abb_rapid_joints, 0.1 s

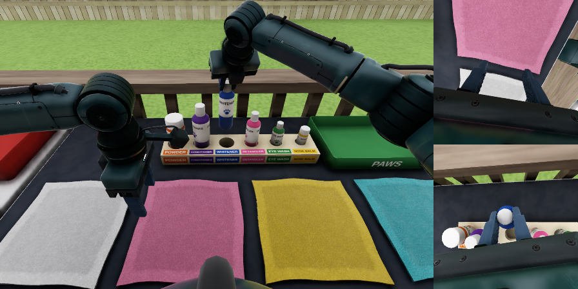R joints 89 12 -75 66 61 -78 41, 662 -31 212, 54 11 -83, 20 -98 1, 24. L joints 94 45 -91 125 93 -90 -10, 355 142 129, 0 0 -100, -100 0 0, 60. Torso joints 346. Base. Head 0 42. Camera 113 0 480, 74 0 -67, 0 -100 0
T_ROB_R: MoveAbsJ [89.1,12.2,-75.3,66.2,60.8,-77.6,41.4], vmax, fine, tool0;
T_ROB_R: g_MoveTo 23.9;
T_ROB_L: MoveAbsJ [93.6,45.0,-90.5,125.0,93.2,-90.2,-9.9], vmax, fine, tool0;
T_ROB_L: g_MoveTo 60.4;
Set_torso [345.7];
Set_base [0.0,0.0,0.0];
Set_head [-0.1,41.9];

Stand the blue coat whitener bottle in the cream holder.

T_ROB_R: MoveAbsJ [88.4,14.8,-75.2,74.2,59.8,-80.5,46.8], vmax, fine, tool0;
T_ROB_R: g_MoveTo 18.1;
T_ROB_L: MoveAbsJ [93.6,45.0,-90.6,125.1,93.2,-90.2,-9.9], vmax, fine, tool0;
Set_base [-0.1,0.0,0.0];
Set_head [-0.2,42.0];
